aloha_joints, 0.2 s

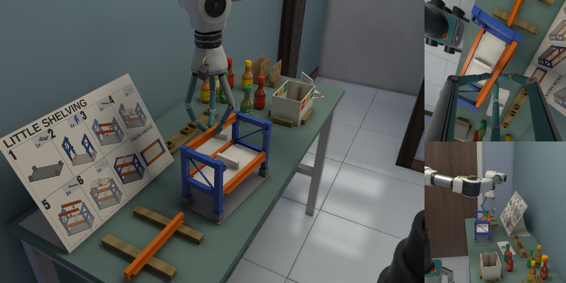R joints 86 32 -88 91 -95 88 -114, 529 -54 169, -3 1 -100, 99 -12 -3, 17, tips 0 -19 199, 10 7 198, -10 7 198. Torso joints 308. Base. Camera 126 614 636, 43 -72 -55, -86 -51 0
[1.499, 0.550, -1.544, 1.583, -1.665, 1.537, -1.993, 0.10, 0.000, -0.019, 0.199, 0.010, 0.007, 0.198, -0.010, 0.007, 0.198, 0.308, 0.000, 0.000, 0.000]

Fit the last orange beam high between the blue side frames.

[1.499, 0.550, -1.544, 1.582, -1.665, 1.537, -1.993, 0.16, 0.000, -0.021, 0.199, 0.017, 0.010, 0.198, -0.017, 0.010, 0.199, 0.308, 0.000, 0.000, 0.000]
